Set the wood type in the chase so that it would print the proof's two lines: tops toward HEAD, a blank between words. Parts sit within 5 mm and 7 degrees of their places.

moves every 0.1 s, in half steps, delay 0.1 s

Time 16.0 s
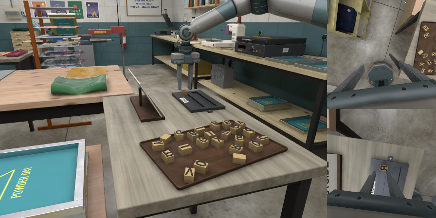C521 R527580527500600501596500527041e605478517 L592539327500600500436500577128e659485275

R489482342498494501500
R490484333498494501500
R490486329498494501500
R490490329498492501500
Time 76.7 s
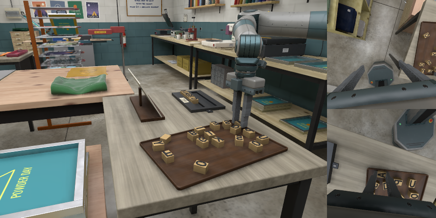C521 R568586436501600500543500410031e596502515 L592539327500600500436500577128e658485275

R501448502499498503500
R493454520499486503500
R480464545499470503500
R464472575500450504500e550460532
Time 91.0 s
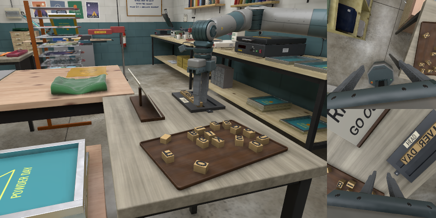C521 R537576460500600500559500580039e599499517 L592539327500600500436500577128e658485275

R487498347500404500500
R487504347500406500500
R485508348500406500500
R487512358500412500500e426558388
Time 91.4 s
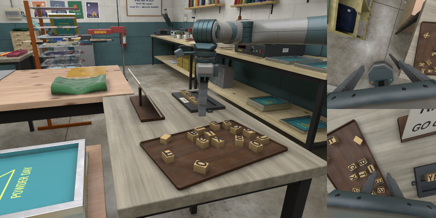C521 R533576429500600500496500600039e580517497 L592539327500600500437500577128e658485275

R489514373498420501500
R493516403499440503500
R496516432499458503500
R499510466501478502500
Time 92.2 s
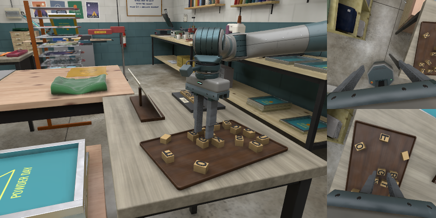C521 R531580405500600500446500584039e570524480 L592539327500600500437500577128e658485275

R502510499
R502522499
R502530499
R503526501
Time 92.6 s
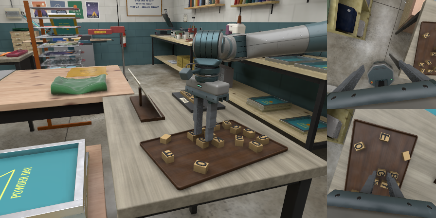C521 R531583405500600500446500584039e570524480 L592539327500600500436500577128e658485275

R504518500
R504510500
hold
R502500499
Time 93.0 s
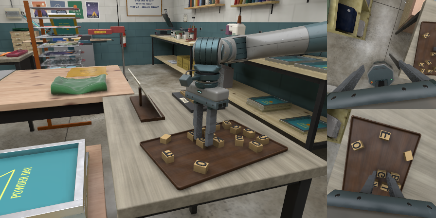C521 R531587405500600500446500584039e571526480 L592539327500600500436500577128e658485275

hold
R502498499500500500461
hold
hold
hold
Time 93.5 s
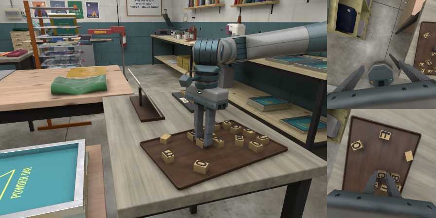C521 R531587405500600500446500584031e571526480 L592539327500600500436500577128e658485275

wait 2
R503482501
R503468501
R503454501
R503450503
R506456519501508502500
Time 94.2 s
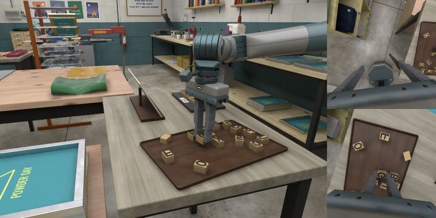C521 R531582405500600500446500584031e570524480 L592539327500600500436500577128e658485275

R507468545499518503500
R510480578499532503500
R512484608498542501500
R515484632498552501500
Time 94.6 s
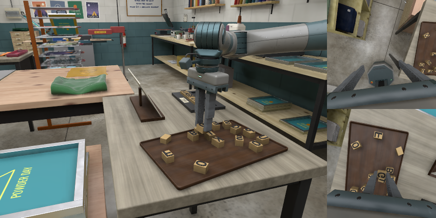C521 R532577414499600500458500591031e575519490 L592539327500600500437500577128e658485275

R515486647497560503500
R516486655497564503500
R517488657497564503500
R517492657497564503500
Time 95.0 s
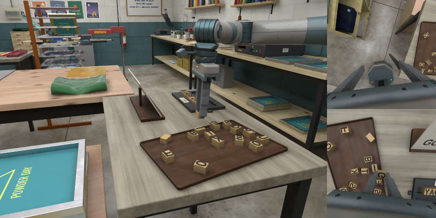C521 R534575441497600499493501600031e591506511 L592539327500600500437500577128e658485275

R517494657497564503500
R516496660497564503500
R516496660497564503500e590434552
R516500660495564504500
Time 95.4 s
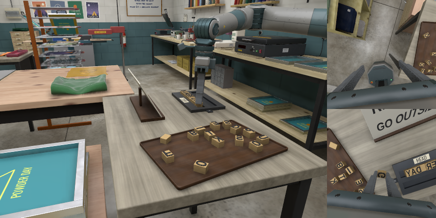C521 R536574469494600498532503595031e609491523 L592539327500600500436500577128e659485275

R515502658495564504500
R517504657494564502500
R517504657494564502500
R517506657494564502500e551484518
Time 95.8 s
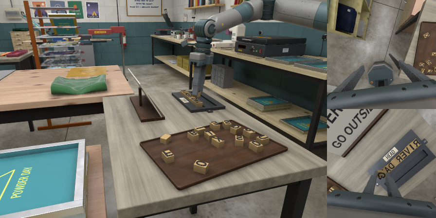C521 R538575497492600497567508574031e622483529 L592539327500600500436500577128e658486275

R515510658494564502500e541496516
R515512647494560502500
R513514633494554502500
R511514601497540503500
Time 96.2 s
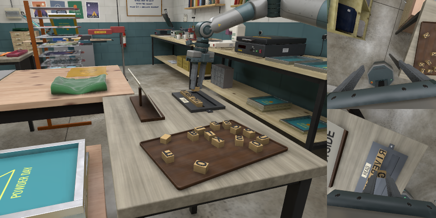C521 R541577525490599496590511543031e629483531 L592539327500600500436500577128e658486275

R509512570499528503500
R506506536
R504500516500506500500
hold
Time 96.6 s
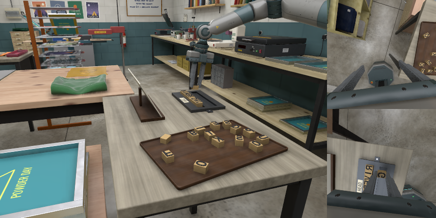C521 R542580537488599497595513527031e630483532 L592539327500600500436500577128e659486275

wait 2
R504498498
R504500498
R504508498500502500500
R502518499
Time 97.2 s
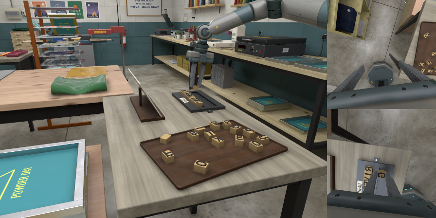C521 R542580537488599496595512527031e630483532 L592539327500600500436500577128e658486275

R502522499
R503520501
R505512502
R509506501502500499500
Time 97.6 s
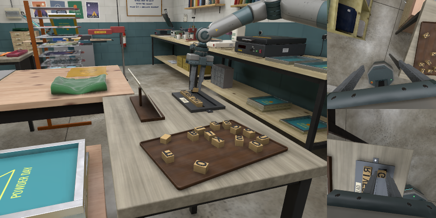C521 R542584537488599496596512526031e629485531 L592539327500600500436500577128e658486275

R509502501503500492500
R504502500505500485500
R503506503505500481500
R500508504504500483500
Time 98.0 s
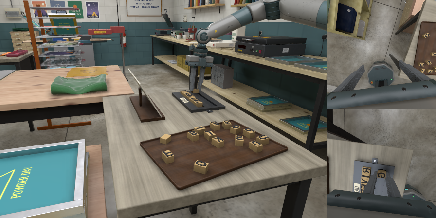C521 R542585537494600498596506527031e624485530 L592539327500600500436500577128e659486275

R500508506503500490500
R500504504500500496510
hold
hold
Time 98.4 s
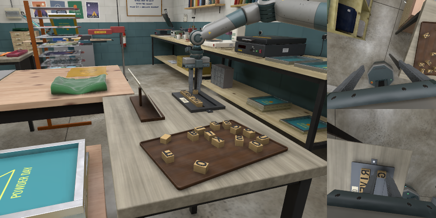C521 R541587538500600499596500527031e620487529 L592539327500600500437500577128e658485275

hold
hold
hold
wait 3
R504476500
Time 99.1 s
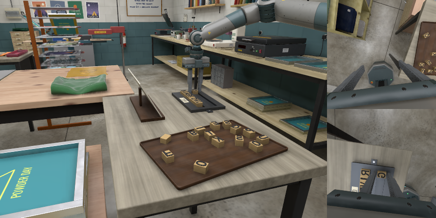C521 R541587538500600500596500527041e620487529 L592539327500600500436500577128e659486275

R505458496
R508454477501494502500
R513466452501484502500e515490505
R518476417500470500500
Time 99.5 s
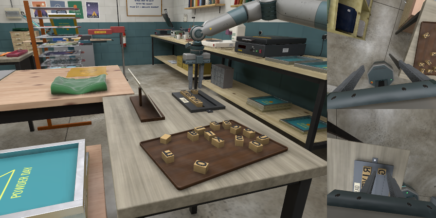C521 R542581536500600500596500529041e622485529 L592539327500600500436500577128e659486275

R524480389500460500500
R530482362500450500500
R533482344500444500500
R536484334499442498500e485504495
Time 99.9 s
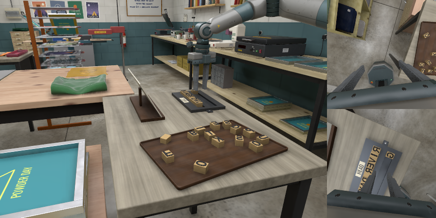C521 R547577512499600501583500556041e626481529 L592539327500600500436500577128e658486275

R537486331499440498500
R536490330497440499500
R534492330497440499500
R534494330497440499500
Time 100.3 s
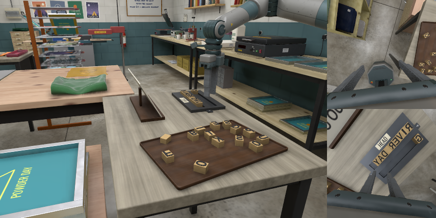C521 R553576482500600501557500582041e620483528 L592539327500600500436500577128e658485275

R536496330499440498500
R537498331500440500500
R537500331498440501500
R537504331497440499500
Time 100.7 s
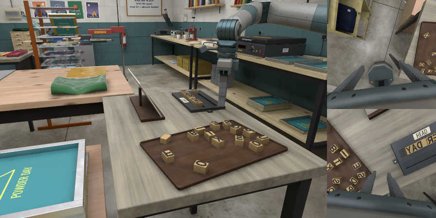C521 R559575452499600501523499597041e606493521 L592539327500600500436500577128e658485275

R537506331497440499500
R535508332499440498500
R535508332500440500500e385616377
R532510342500444500500e397600369
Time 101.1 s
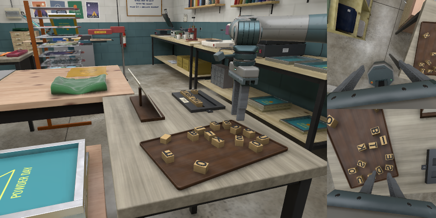C521 R565577422500600501486499599041e585513504 L592539327500600500436500577128e658485275

R531512360498450501500
R525514392498462501500
R517512426498474501500
R510508461500486500500
